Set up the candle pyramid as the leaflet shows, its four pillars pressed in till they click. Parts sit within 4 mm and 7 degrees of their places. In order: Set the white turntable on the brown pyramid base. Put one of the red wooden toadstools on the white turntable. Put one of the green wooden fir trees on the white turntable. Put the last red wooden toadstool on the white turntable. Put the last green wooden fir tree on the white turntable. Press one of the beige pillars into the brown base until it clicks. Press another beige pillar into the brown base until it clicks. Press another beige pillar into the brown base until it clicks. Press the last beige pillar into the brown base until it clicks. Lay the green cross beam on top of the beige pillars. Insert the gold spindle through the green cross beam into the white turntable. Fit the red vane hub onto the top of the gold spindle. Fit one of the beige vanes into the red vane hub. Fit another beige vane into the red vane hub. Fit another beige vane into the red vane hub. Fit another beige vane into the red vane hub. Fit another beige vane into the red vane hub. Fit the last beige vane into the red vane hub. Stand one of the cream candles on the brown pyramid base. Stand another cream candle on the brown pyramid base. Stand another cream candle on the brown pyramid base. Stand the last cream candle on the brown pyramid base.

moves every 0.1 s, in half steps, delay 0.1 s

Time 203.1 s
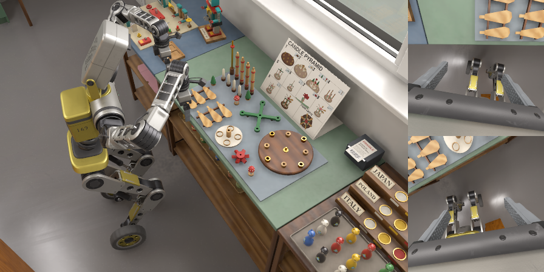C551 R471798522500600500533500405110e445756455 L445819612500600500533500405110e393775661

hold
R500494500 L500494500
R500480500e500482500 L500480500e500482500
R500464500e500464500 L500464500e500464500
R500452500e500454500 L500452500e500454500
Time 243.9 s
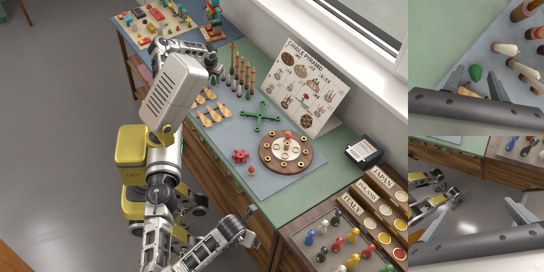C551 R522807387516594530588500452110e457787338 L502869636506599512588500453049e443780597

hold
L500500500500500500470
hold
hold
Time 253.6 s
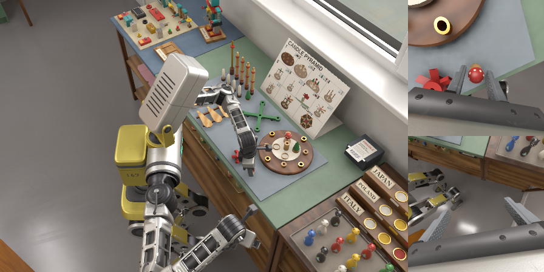C551 R522807387516594530588500452110e457787338 L542868492514599498486500401029e513819562

L500498500500500500493
L500496500
L500492500
L502484501
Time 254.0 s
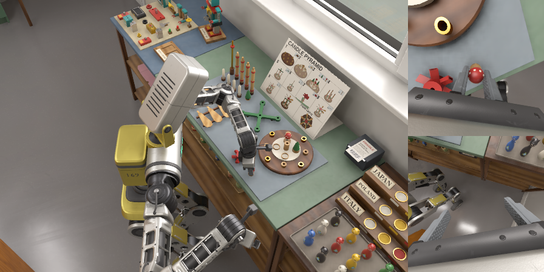C551 R522807387516594530588500452110e457787338 L542868492514599498486500401029e513819562

L503474502
L509468504500496500500e509478501
L520464509500490500500
L536466518500482500500
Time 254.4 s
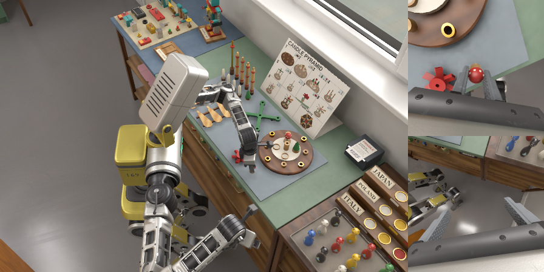C551 R522807387516594530588500452110e457787338 L544862493514599498488500401029e514816562

L552468524500474500500
L561472528500468500500
L564472530500466500500
L566474531500466500500
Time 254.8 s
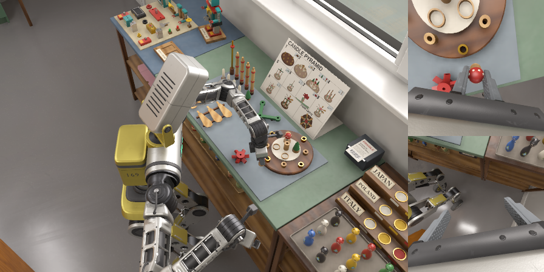C551 R522807387516594530588500452110e457787338 L555855498514599501508500400028e516812562

L567474530501466498500
L567474530501466498500
L568472532500464500500
L562478531500468500500
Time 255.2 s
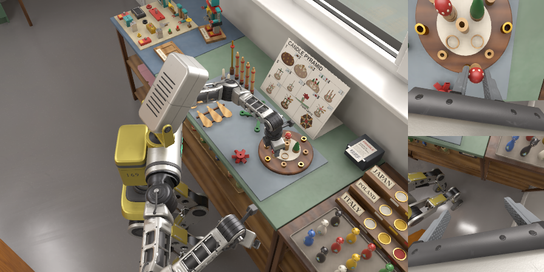C551 R522807387516594530588500452110e457787338 L569850505513599505533500406028e519809559

L555488526501472498500
L541504519501478498500
L528518512501486498500
L514530507500492500500
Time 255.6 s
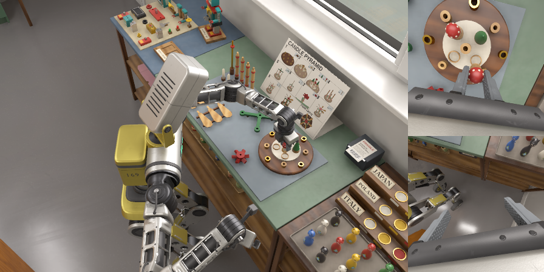C551 R522807387516594530588500452110e457787338 L580848509512599507551500414028e522806555

L507536505
L502532501e496508502
L498524499
L500512500
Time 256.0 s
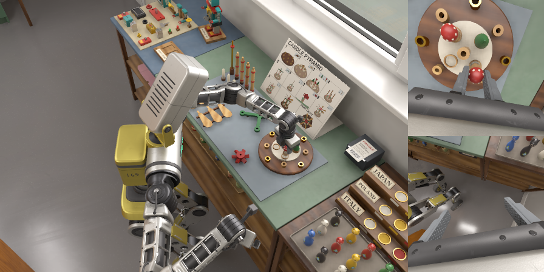C551 R522807387516594530588500452110e457787338 L581855510512599508553500415028e521808554

hold
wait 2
L498502499
L498506499
L499510502
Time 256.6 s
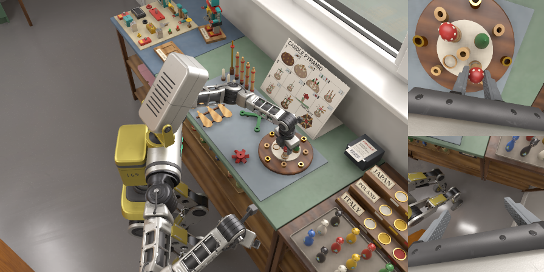C551 R522807387516594530588500452110e457787338 L581856510512599508553500415028e521809554

L499512502
L500512500
L500512500
L500510500
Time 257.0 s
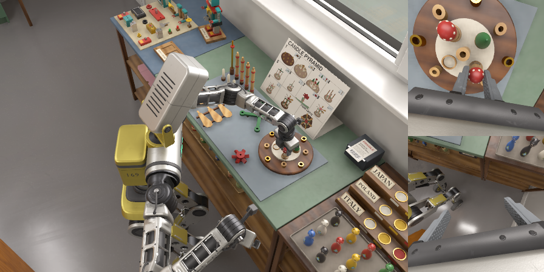C551 R522807387516594530588500452110e457787338 L581859510512599508553500415028e521810554

L500506500
hold
hold
L500500500500500500514
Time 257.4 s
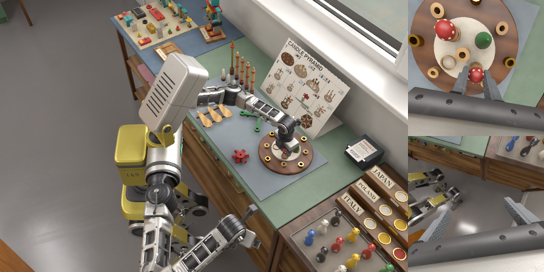C551 R522807387516594530588500452110e457787338 L581860510512599508553500415028e521810554

hold
hold
hold
L500496500
L500488500
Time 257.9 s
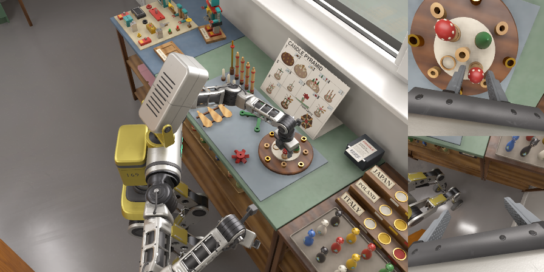C551 R522807387516594530588500452110e457787338 L581860510512599508553500415042e521811554

L500476500
L499464502
L495456511500496500500
L492454526503492499500
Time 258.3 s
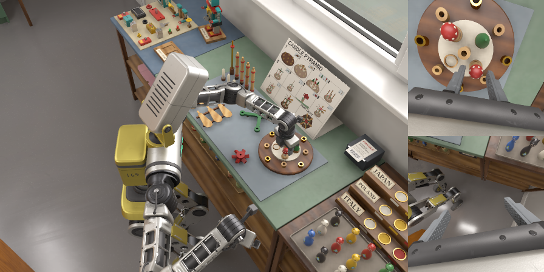C551 R522807387516594530588500452110e457787338 L580853511512599508553500416042e521808555

L484462545504486498500
L475478568507478497500
L468492588507472497500e465492561
L464500597508468496500
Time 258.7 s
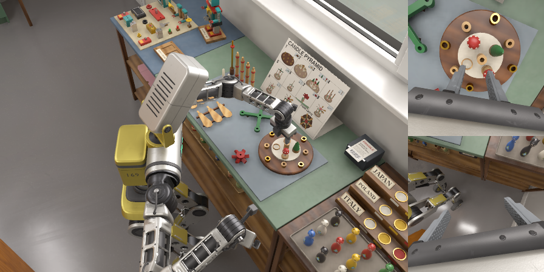C551 R522807387516594530588500452110e457787338 L577847522512598513563502423042e518806561

L462502600508466496500
L461502602509466497500
L463502603509466497500
L464504601508468496500
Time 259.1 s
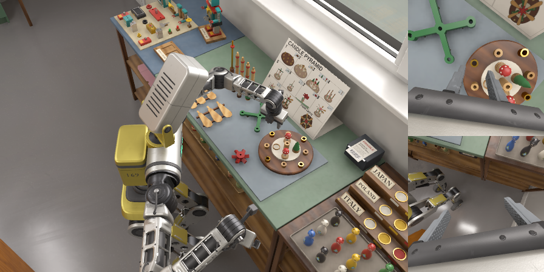C551 R522807387516594530588500452110e457787338 L569848544511597522581504441042e508805575

L463504603508468496500
L461504602509466497500e442484545
L461502602509466497500
L462502600509468497500
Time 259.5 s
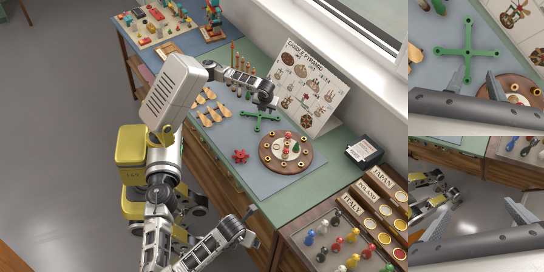C551 R522807387516594530588500452110e457787338 L561848566508595530593504463042e496803585

L461504602508468496500
L461504602509466494500
L462504600511466495500
L464506594509470497500
